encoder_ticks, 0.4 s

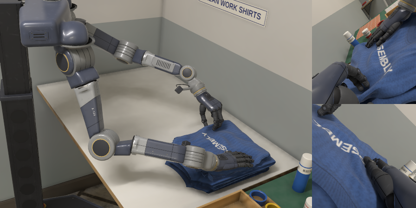R joints 58 33 -36 58 69 -47 -63, 596 -426 820, 37 8 -92, 90 20 38, 30, tips 56 104 75, 27 143 96, 4 153 102, -18 145 97, -39 123 85. L joints -16 66 -59 28 78 -38 -36, 626 -199 891, 10 -19 -98, -47 86 -21, 29, tips 15 -25 124, 24 -68 126, 6 -69 125, -10 -40 66, -21 -39 60. Torso joints 607. Base. Camera -52 -1373 1692, 30 83 -47, 95 -31 7
2706,2426,1644,2713,2829,1514,1333,30,56,104,75,27,143,96,4,153,102,-18,145,97,-39,123,85,1861,2803,1382,2364,2940,1616,1642,29,15,-25,124,24,-68,126,6,-69,125,-10,-40,66,-21,-39,60,607,0,0,2048

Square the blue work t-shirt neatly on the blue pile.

2702,2432,1638,2704,2815,1510,1347,15,56,104,75,27,138,102,4,150,106,-18,143,99,-39,123,85,1862,2813,1370,2364,2926,1590,1665,28,15,-24,124,23,-68,125,6,-69,125,-10,-40,66,-21,-39,60,607,0,0,2048
